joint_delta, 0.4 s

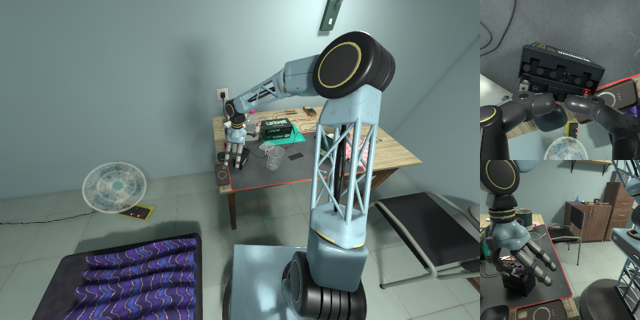R joints 7 36 39 101 -26 54 -126, 668 244 843, -4 1 -100, -98 20 4, 11, tips 0 -18 158, 30 124 157, 0 16 160, -30 123 158. Torso joints 348. Base. Head 2 48. Camera 19 206 1498, 67 2 -74, 3 -100 0

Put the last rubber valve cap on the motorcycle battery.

R500500500500500500500490t500506500i500500500m500492499r500502498 B500500500 E500500
